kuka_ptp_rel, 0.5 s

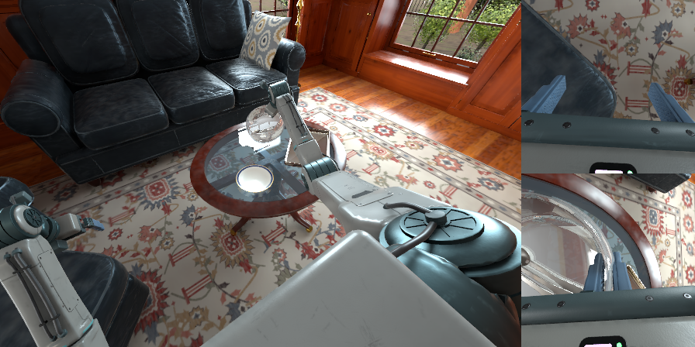R joints 49 26 60 4 -71 -29, 812 -591 565, 56 -38 -74, 10 -85 52, 9. L joints 25 0 110 0 -110 0, 620 240 522, 42 0 -91, 0 -100 0, 110. Torso joints 331. Camera 122 -46 1047, 58 -38 -72, -55 -83 0

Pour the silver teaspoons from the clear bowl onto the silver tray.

R: PTP_REL {A1 -6.88, A2 9.70, A3 3.56, A4 -0.59, A5 12.27, A6 -5.47}
R: GRIP(0.0)
L: PTP_REL {A1 -0.01, A2 0.07, A3 -0.05, A4 0.11, A5 0.04, A6 0.05}
